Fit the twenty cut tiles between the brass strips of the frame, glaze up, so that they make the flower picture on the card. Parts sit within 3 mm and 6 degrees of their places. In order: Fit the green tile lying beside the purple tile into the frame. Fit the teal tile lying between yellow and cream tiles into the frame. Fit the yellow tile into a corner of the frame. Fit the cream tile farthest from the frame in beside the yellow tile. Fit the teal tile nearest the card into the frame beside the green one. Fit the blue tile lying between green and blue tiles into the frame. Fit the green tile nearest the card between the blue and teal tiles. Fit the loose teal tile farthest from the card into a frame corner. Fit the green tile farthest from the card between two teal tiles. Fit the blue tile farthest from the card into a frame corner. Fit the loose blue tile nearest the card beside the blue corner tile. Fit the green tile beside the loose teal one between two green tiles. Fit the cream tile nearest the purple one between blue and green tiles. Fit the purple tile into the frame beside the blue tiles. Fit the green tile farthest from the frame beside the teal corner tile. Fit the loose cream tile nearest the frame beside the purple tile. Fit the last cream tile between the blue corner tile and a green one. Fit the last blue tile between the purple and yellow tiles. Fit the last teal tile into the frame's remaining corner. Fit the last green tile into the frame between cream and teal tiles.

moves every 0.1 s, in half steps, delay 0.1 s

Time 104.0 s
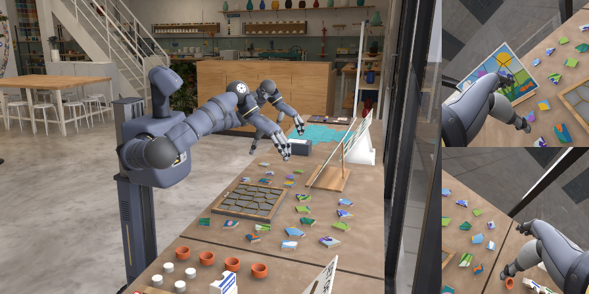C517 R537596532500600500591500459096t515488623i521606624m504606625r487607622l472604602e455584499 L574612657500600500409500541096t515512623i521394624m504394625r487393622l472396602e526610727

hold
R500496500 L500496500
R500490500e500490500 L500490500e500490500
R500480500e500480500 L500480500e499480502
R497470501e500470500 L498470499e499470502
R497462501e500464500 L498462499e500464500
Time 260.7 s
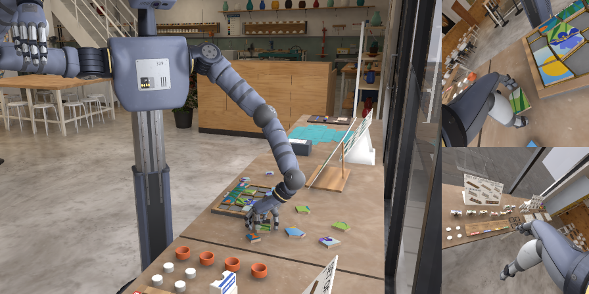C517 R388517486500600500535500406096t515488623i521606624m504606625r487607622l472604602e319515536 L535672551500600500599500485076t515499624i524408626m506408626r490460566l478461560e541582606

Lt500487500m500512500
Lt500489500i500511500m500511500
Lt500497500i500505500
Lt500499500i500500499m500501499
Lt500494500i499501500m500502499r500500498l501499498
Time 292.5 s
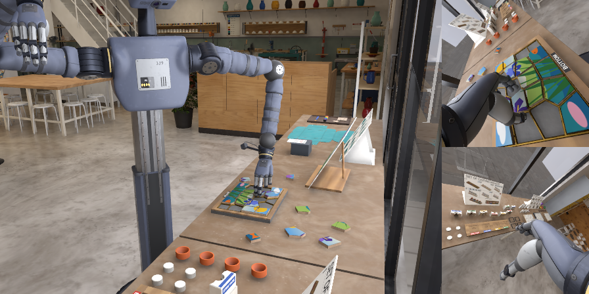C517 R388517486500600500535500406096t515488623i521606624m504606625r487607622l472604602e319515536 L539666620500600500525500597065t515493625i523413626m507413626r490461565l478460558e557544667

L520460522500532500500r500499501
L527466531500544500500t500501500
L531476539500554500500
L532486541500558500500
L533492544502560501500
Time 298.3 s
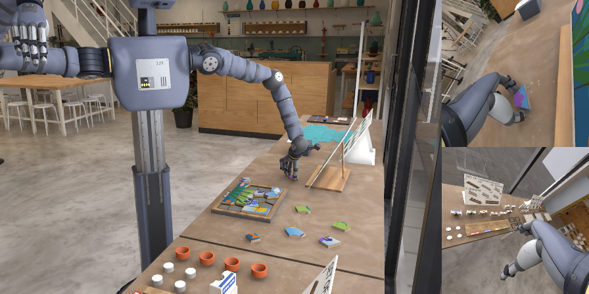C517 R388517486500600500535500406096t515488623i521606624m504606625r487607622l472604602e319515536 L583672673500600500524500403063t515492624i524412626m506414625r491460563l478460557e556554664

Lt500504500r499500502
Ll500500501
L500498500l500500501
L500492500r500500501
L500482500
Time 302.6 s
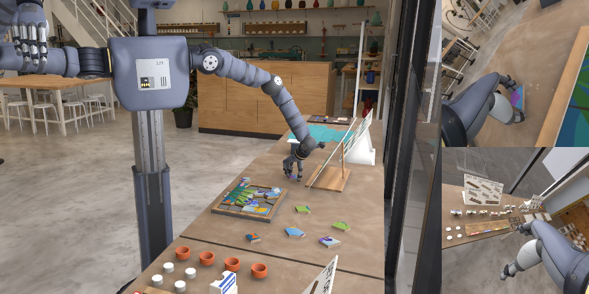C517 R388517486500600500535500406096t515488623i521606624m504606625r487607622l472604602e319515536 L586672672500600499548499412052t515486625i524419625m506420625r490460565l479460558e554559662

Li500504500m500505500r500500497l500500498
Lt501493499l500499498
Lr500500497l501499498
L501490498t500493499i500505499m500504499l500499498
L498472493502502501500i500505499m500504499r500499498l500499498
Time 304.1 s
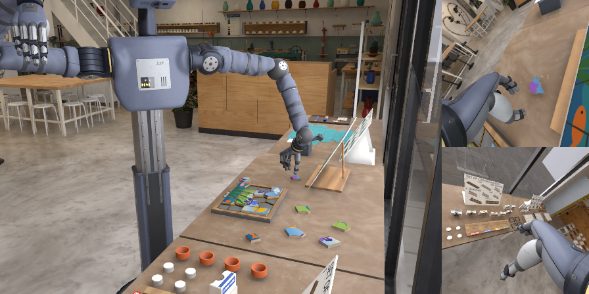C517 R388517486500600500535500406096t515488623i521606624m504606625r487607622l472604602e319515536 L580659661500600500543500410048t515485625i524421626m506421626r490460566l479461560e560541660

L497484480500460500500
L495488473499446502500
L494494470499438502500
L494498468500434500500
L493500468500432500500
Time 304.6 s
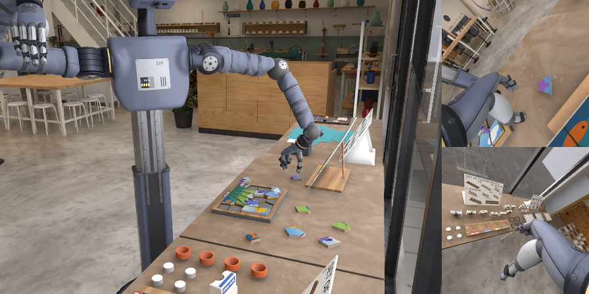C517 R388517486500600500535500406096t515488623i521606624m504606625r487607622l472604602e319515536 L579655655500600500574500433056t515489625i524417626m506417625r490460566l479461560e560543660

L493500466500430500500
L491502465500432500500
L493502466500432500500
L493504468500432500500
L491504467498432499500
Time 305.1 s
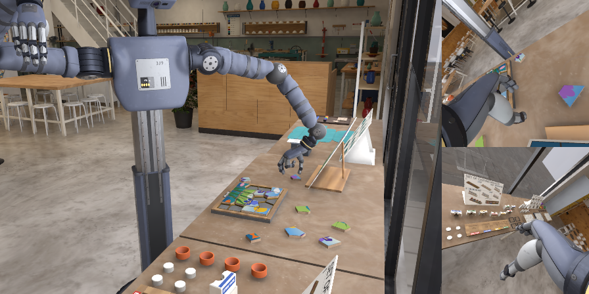C517 R388517486500600500535500406096t515488623i521606624m504606625r487607622l472604602e319515536 L577656646500600501600500492057t515489625i524417626m506417625r490460566l479461560e559547661

L490504462498434499500
L488504462500434500500
L487506459500434500500
L486506457498434499500
L485506454498434499500
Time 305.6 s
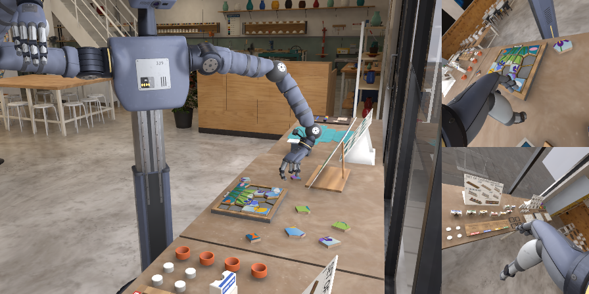C517 R388517486500600500535500406096t515488623i521606624m504606625r487607622l472604602e319515536 L574657634500600501581500558057t515489625i524417626m506417625r490460566l479461560e559543663

L482508451498436499500
L478510448498438499500
L477510445500438500500
L475512440500440500500
L471512439498440499500
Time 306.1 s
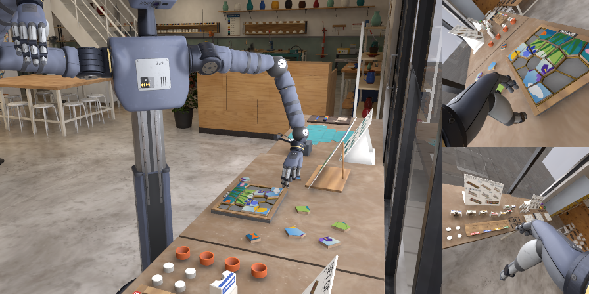C517 R388517486500600500535500406096t515488623i521606624m504606625r487607622l472604602e319515536 L570659622500600500539500592057t515489625i524417626m506417625r490460566l479461560e560539663

L468514440498440499500
L472514447500440500500
L481512465501436498500
L491508490501432498500e387600606
L502504518499432497500
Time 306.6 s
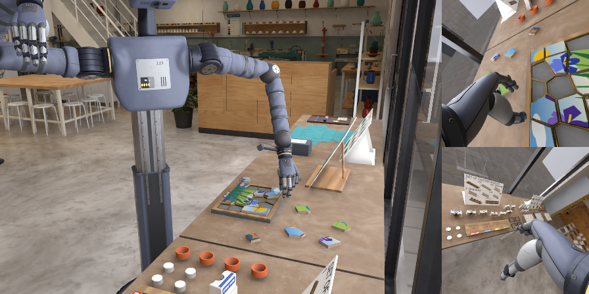C517 R388517486500600500535500406096t515488623i521606624m504606625r487607622l472604602e319515536 L562663607499600501476499597057t515489625i524417626m506417625r490460566l479461560e543556682

L512500536499434497500
L519500554500436500500
L524498564500440500500
L529498574501444498500
L530496581501448498500
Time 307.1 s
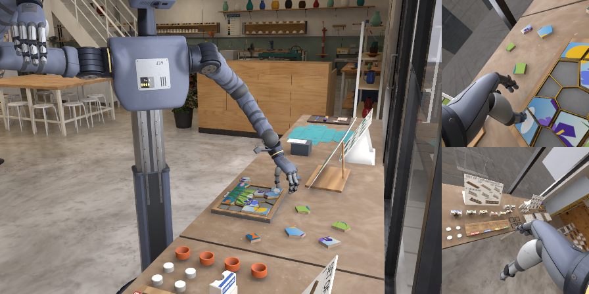C517 R388517486500600500535500406096t515488623i521606624m504606625r487607622l472604602e319515536 L566663618499600500429500571057t515489625i524417626m506417625r490460566l479461560e517571694

L533494586501452498500
L535494587501452498500
L537494588500454500500e458510504
L537496586500454500500e470508502
L537498588503454499500
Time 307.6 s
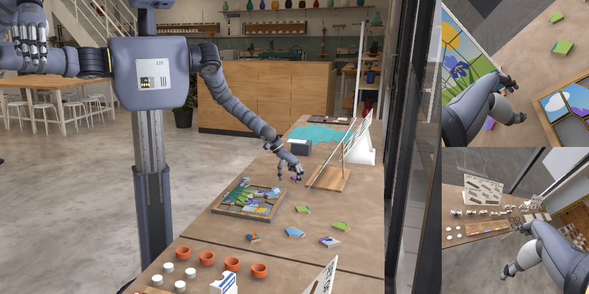C517 R388517486500600500535500406096t515488623i521606624m504606625r487607622l472604602e319515536 L576661644500600499404500527057t515489625i524417626m506417625r490460566l479461560e498576697

L535500587503454499500
L535504587500456500500
L533512584500458500500
L529518572502464501500
L522524552502472501500
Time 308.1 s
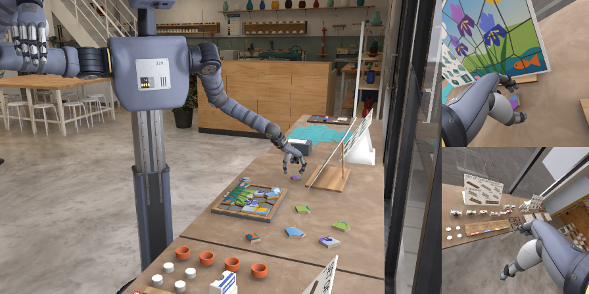C517 R388517486500600500535500406096t515488623i521606624m504606625r487607622l472604602e319515536 L585663667500600499401499486057t515489625i524417626m506417625r490460566l479461560e494581694

L514526531501482498500
L505524515
L501512504
L500502500
hold
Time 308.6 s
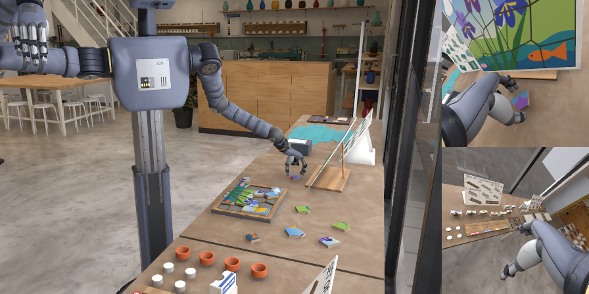C517 R388517486500600500535500406096t515488623i521606624m504606625r487607622l472604602e319515536 L587668673500600500403500475057t515489625i524417626m506417625r490460566l479461560e495584691

L500500500500498500500
hold
hold
L502514501
L502528501
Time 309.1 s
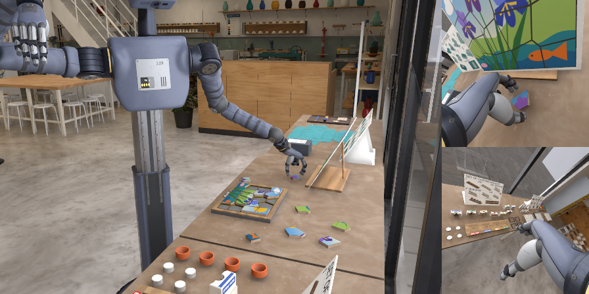C517 R388517486500600500535500406096t515488623i521606624m504606625r487607622l472604602e319515536 L587668673500600500403500474057t515489625i524417626m506417625r490460566l479461560e494585691

L503524499
L503512499
L500506500
hold
hold
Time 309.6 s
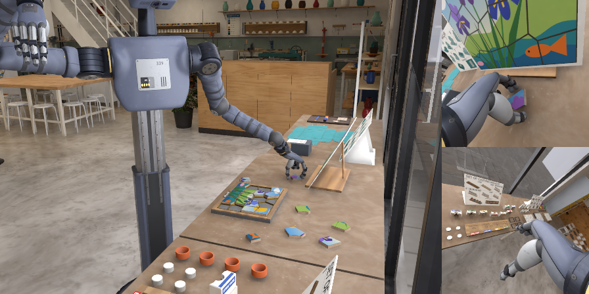C517 R388517486500600500535500406096t515488623i521606624m504606625r487607622l472604602e319515536 L588673673500600500403500475057t515489625i524417626m506417625r490460566l479461560e496587688

Lt500494500i500504500m500504500
Lt500486500i500512500m500512500
Li500512500m500512500
Lt500493500
Lt500496499i500503499m500502499r500500499l500500499
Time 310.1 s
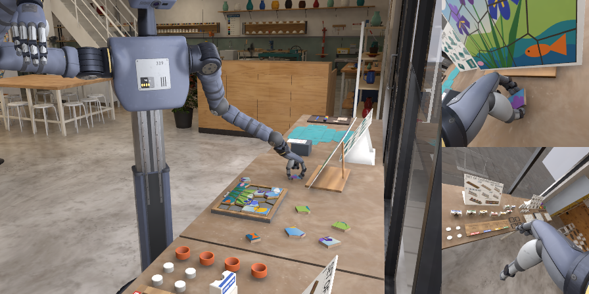C517 R388517486500600500535500406096t515488623i521606624m504606625r487607622l472604602e319515536 L588672673500600500403500475035t515478625i524428626m506428626r490460566l479461560e496587688

Lt500493498i499503499m500502499r500500497l500500497
hold
Lt501493498i499504499m500504499r500500497l501500497
Lt501493499r500500497
Lr500500497l501499498
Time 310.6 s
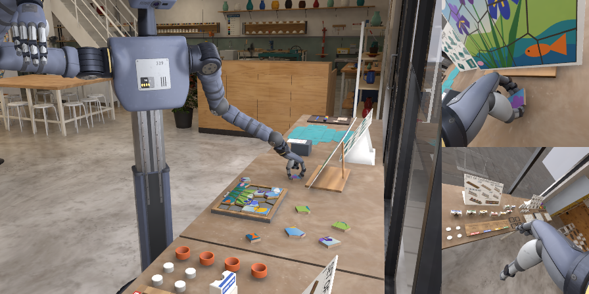C517 R388517486500600500535500406096t515488623i521606624m504606625r487607622l472604602e319515536 L588673673500600500403500475033t515477624i523429625m506428625r490460563l479461556e496587688

Lr500500497l500500498
L500496500
L497480497r500499498l500499498
L493460489502502501500
L481446465502510501500
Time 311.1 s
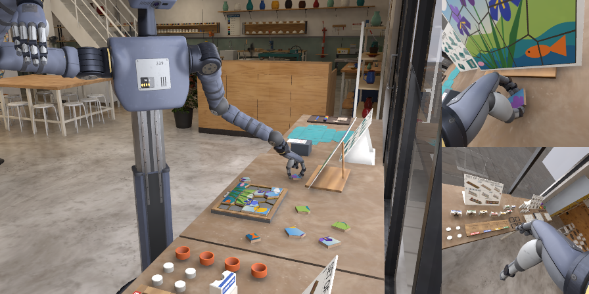C517 R388517486500600500535500406096t515488623i521606624m504606625r487607622l472604602e319515536 L588671673500600500403500475033t515477624i523429625m507429625r490460559l479460553e495586689

L468440442500516500500t500493499r499499499e478474526
L456448422500520500500e475480521
L450458410500524500500
L446470402499526502500
L445480399499526502500
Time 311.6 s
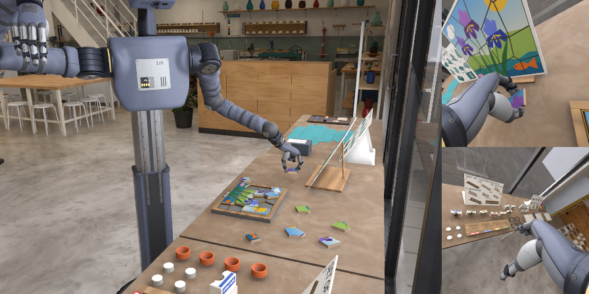C517 R388517486500600500535500406096t515488623i521606624m504606625r487607622l472604602e319515536 L577656654500600501400501492033t515477624i523429625m507429625r490458558l479459552e488582694

L447490400499528502500
L446498402500528500500
L444506401498526499500e496520482
L444512401497526501500
L446518402499526502500
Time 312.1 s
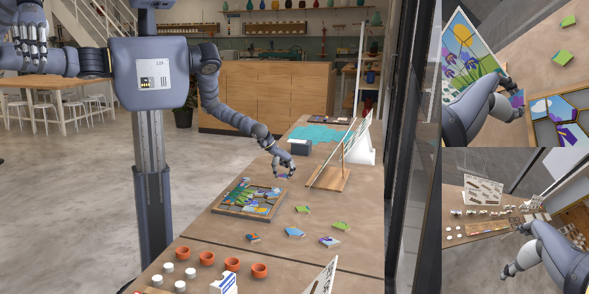C517 R388517486500600500535500406096t515488623i521606624m504606625r487607622l472604602e319515536 L564655629500600501401500514033t515477624i523429625m507429625r490458558l479459552e486586690

L448524407500526500500
L456526421500522500500
L465528437499516502500
L476526460499512502500
L487520478
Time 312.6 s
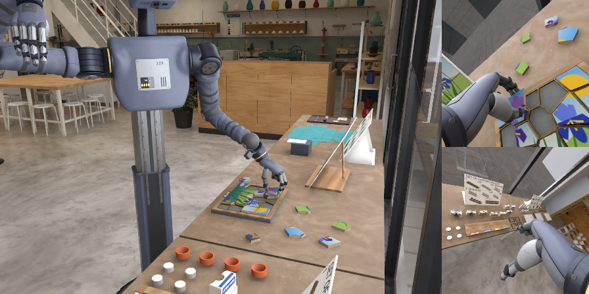C517 R388517486500600500535500406096t515488623i521606624m504606625r487607622l472604602e319515536 L550662605500600501407499536033t515477624i523429625m507429625r490458558l479459552e486595680

L494512492498502499500
hold
hold
hold
hold
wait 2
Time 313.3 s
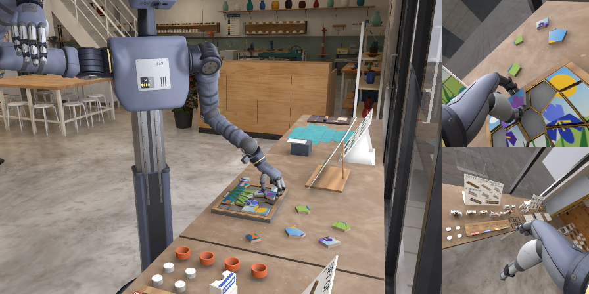C517 R388517486500600500535500406096t515488623i521606624m504606625r487607622l472604602e319515536 L549664603500600500407500538033t515477624i523429625m507429625r490458558l479459552e485595679

L500502500
L503506499500502500500
L501514498
L500518500
L500516500
L500510500i501503500m499503499r500499499
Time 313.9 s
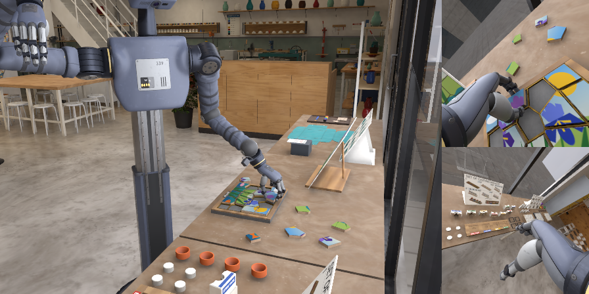C517 R388517486500600500535500406096t515488623i521606624m504606625r487607622l472604602e319515536 L550667603500600500408500538033t515477624i523429625m507429625r490458558l479459552e485596678

hold
hold
Lt501495499i500502499
Lt500498500i500501500m500501500
Lt500501500i500499500m500499500
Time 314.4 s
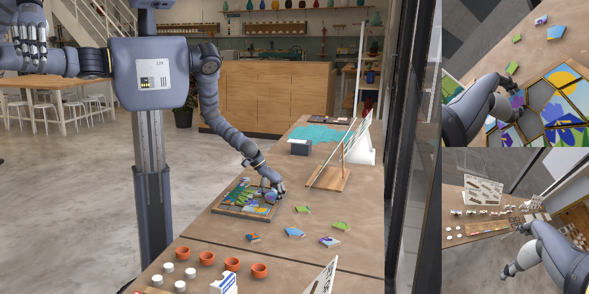C517 R388517486500600500535500406096t515488623i521606624m504606625r487607622l472604602e319515536 L549668603500600500408500538034t515477624i524429625m506429625r490458557l479459552e485596678

Lt500502500i500498500m500498500
Lt500503500i500496500m500496500
Lt500503500
Li500497500m500498500
hold
hold
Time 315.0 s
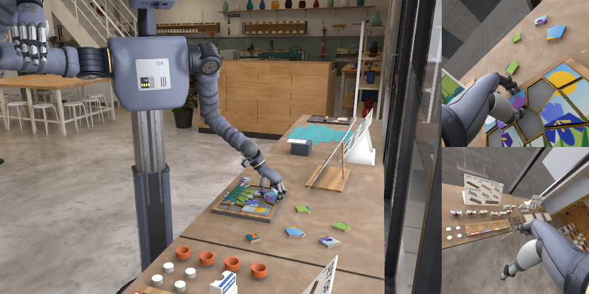C517 R388517486500600500535500406096t515488623i521606624m504606625r487607622l472604602e319515536 L549668603500600500408500538042t515482624i524424625m506425625r490458557l479459552e485596678

Li499499500
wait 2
L503482497t500504500i500495500m500496500r500501502l500500502
L512464491500502500500t500513500i500485500m500487500r500500503l500500503
L530454477500508500500t500516500i500484500m500484500r500501503l500501503e552492504
L547456457500512500500i500490500l500500503
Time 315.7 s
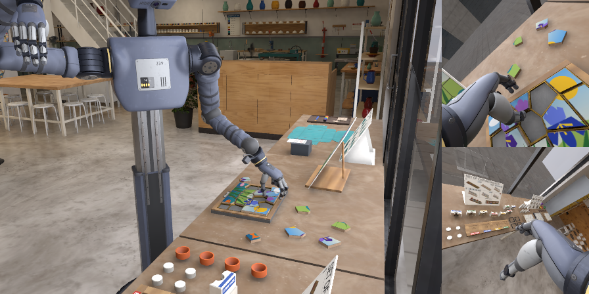C517 R388517486500600500535500406096t515488623i521606624m504606625r487607622l472604602e319515536 L551663602500600500408500539060t515490625i524414625m506416625r490458560l478459555e487595679

L566466441499518502500r500500502l500500502
L578478430499520502500r500500502l500500502
L584488426500522500500r500500502
L582492425500522500500r500500502l500500501
L581496427500522500500r500500502l501500501
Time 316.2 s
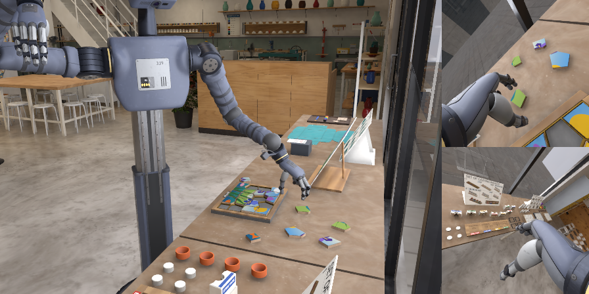C517 R388517486500600500535500406096t515488623i521606624m504606625r487607622l472604602e319515536 L570656584500600500417500555076t515499624i524407625m506408625r490459563l478460558e511595671

L581500427500522500500r500500502
L581510427500522500500
L581518427498522499500r500501501l500501501
L578526430498522499500r500501501
L574532435498520499500
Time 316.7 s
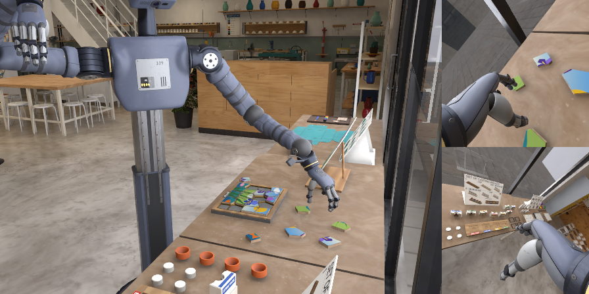C517 R388517486500600500535500406096t515488623i521606624m504606625r487607622l472604602e319515536 L593659565499600501430499571076t515499624i524407625m506408625r490460565l479460559e534591651

L562532446499516497500
L545532457499512497500
L525530471498508499500
L512524483500504500500
hold
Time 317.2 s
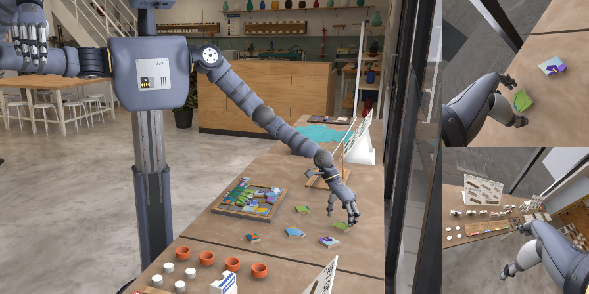C517 R388517486500600500535500406096t515488623i521606624m504606625r487607622l472604602e319515536 L606667553499600500439499579076t515499624i524407625m506408625r490460566l478461559e542587627

L501504498
hold
hold
L501514498498504499500
L503526497
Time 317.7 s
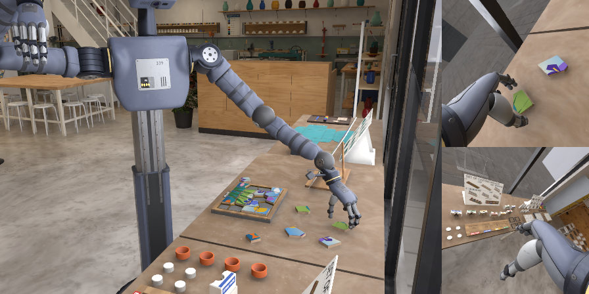C517 R388517486500600500535500406096t515488623i521606624m504606625r487607622l472604602e319515536 L607668553500600500439500579076t515499624i524407625m506408625r490460566l478461559e542587623

L503524497500502500500
L501514498
hold
hold
hold
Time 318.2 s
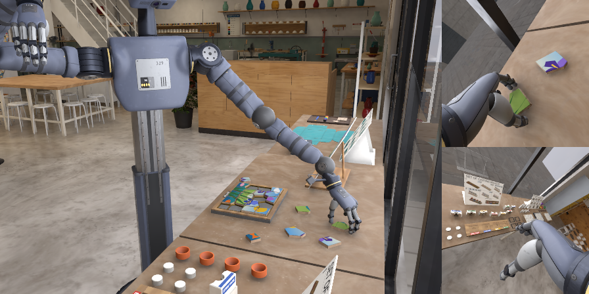C517 R388517486500600500535500406096t515488623i521606624m504606625r487607622l472604602e319515536 L607672552500600500441500580076t515499624i524407625m506408625r490460566l478461559e541586618

Lt500492500i500508500m500508500
Lt500489500i500512500m500512500
Lt500489500i500512500m500512500
Lt500490500i500505500m501505500
Lt500497500i500505500m501505500
